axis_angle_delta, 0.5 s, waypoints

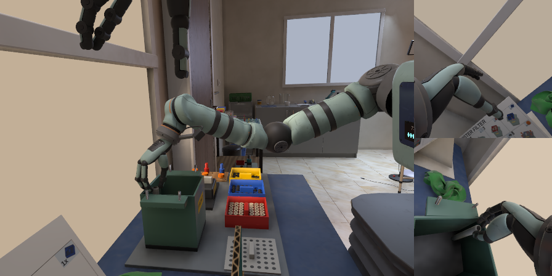R 650 -54 168, 0 1 -100, 72 70 0, 17, tips 13 24 105, 20 54 105, 5 54 106. L 537 241 444, 34 0 -94, -94 0 -34, 81, tips 13 10 103, 18 -89 104, 3 -90 105. Base. Camera 426 501 413, 15 -96 -22, -99 -15 -4

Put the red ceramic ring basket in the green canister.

right position: 0.0 0.0 1.3; gripper: 1.8; thumb: 0.0 0.0 0.0; index: 0.0 0.1 0.1
left rotation: 0.84 -0.54 0.00 0.1
base: 0.0 0.0 0.0
